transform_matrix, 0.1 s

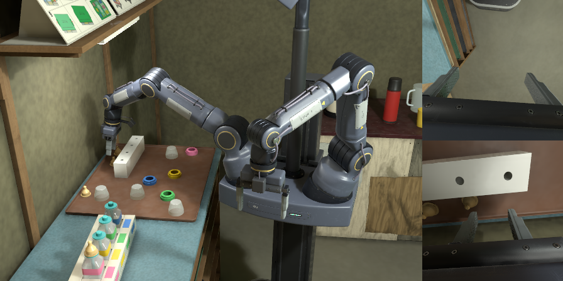R -45 -796 107, 4 -14 -99, 97 24 1, 50. L 445 15 279, 0 0 -100, 0 100 0, 110. Base. Camera 1516 303 988, -84 -34 -41, -37 93 -1
right matrix: -0.239 0.970 0.042 -0.045 0.959 0.242 -0.144 -0.796 -0.150 0.006 -0.989 0.107; gripper: 0.050
left matrix: -1.000 0.000 -0.002 0.445 0.000 1.000 0.001 0.015 0.002 0.001 -1.000 0.279; gripper: 0.110
base: 0.000 0.000 0.000

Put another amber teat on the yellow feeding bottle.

right matrix: -0.236 0.971 0.041 -0.086 0.959 0.239 -0.152 -0.818 -0.157 0.004 -0.988 0.089
left matrix: -1.000 0.000 -0.001 0.445 0.000 1.000 0.001 0.015 0.001 0.001 -1.000 0.280
